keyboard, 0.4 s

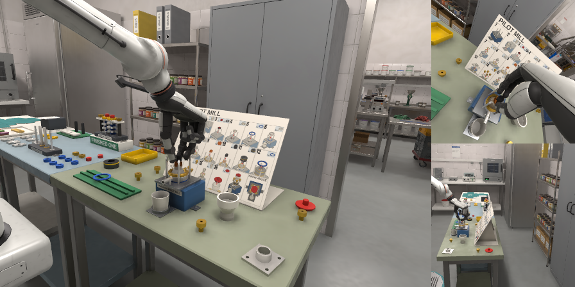R -100 216 703, 0 100 1, 57 -1 82, 23, tips 21 44 177, 34 88 178, 9 89 178, -14 58 89, -31 56 80. Base. Camera 371, 1 25 97, 100 -5 0

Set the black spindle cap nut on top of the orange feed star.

> r23 ring 0 -1 3 little 1 -1 3
